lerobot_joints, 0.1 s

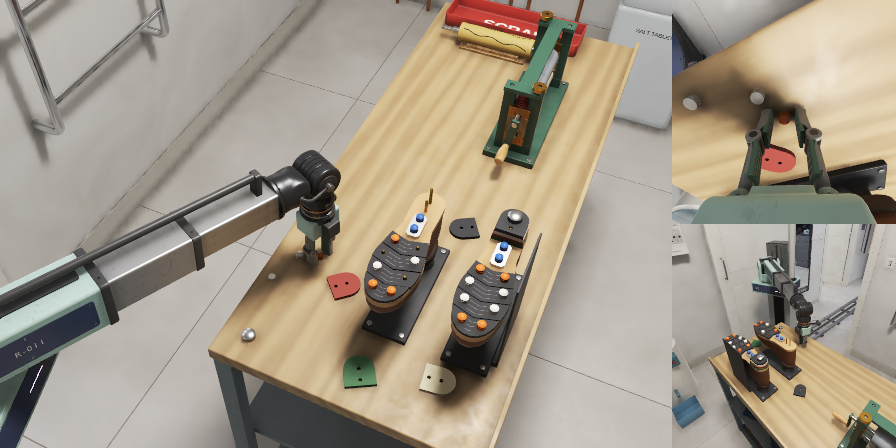R joints -46 86 143 143 0 -86 85, 564 540 16, 0 0 -100, 62 78 1, 29. Torso joints 623. Base. Camera 740 -410 1210, -10 65 -75, 99 13 -1
{"j1.pos": -46.5, "j2.pos": 86.2, "j3.pos": 142.9, "j4.pos": 142.9, "j5.pos": 0.0, "j6.pos": -85.9, "j7.pos": 84.8, "grip.pos": 30, "t1.pos": 622.8, "forward.pos": 0.0, "left.pos": 0.0, "turn_left.pos": 0.0}

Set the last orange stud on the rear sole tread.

{"j1.pos": -46.5, "j2.pos": 86.2, "j3.pos": 142.9, "j4.pos": 142.9, "j5.pos": 0.0, "j6.pos": -86.0, "j7.pos": 84.8, "grip.pos": 0, "t1.pos": 622.8, "forward.pos": -0.1, "left.pos": 0.1, "turn_left.pos": 0.0}
